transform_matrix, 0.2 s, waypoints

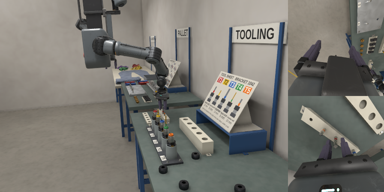R 464 -101 898, 0 -1 -100, -75 66 -1, 32. L 100 581 1164, 0 0 -100, 91 -41 0, 94. Base. Camera 59 -1796 1446, 15 96 -25, 98 -16 -5
right matrix: -0.658 -0.753 0.003 0.464 -0.753 0.658 -0.006 -0.101 0.002 -0.006 -1.000 0.898; gripper: 0.032
left matrix: 0.413 0.911 0.002 0.100 0.911 -0.413 0.003 0.581 0.004 0.000 -1.000 1.164; gripper: 0.094
base: 0.000 0.000 0.000

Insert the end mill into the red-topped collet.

right matrix: -0.659 -0.752 0.004 0.464 -0.752 0.659 -0.005 -0.101 0.002 -0.006 -1.000 0.898; gripper: 0.000
